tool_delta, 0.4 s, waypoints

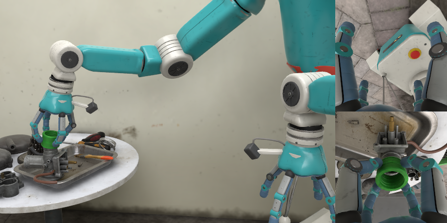R -298 286 849, -25 97 2, -75 -18 -64, 41, tips 0 -27 123, 28 0 122, 0 28 123, -27 0 122. L 236 329 575, 0 100 0, -63 0 78, 126, tips 0 73 123, 73 0 123, 0 -73 123, -73 0 123. Camera 396, 0 25 97, 100 0 0

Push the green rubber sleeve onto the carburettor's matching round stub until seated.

R497503503508508501485t500505498i494500498m500493497r505500498
